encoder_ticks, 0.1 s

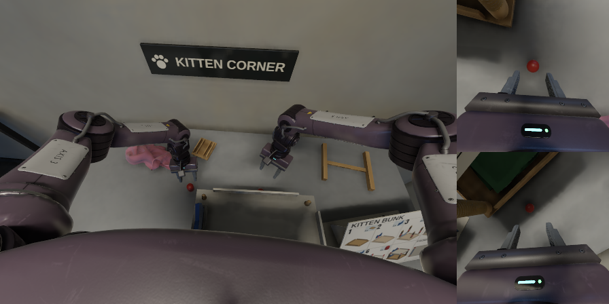R joints 76 23 -114 70 -60 9 -9, 477 -128 174, -18 11 -98, 53 85 0, 55. L joints 66 24 -119 56 -55 12 -43, 448 226 83, -24 -4 -97, -18 98 0, 55. Torso joints 942. Base. Camera 126 7 878, 52 5 -85, 10 -100 0
2911,2310,754,2841,1366,2152,1943,55,2798,2322,694,2680,1422,2180,1560,55,942,0,0,2048

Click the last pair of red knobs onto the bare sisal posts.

2901,2305,751,2830,1374,2150,1939,55,2794,2318,693,2672,1425,2182,1558,55,942,0,0,2048
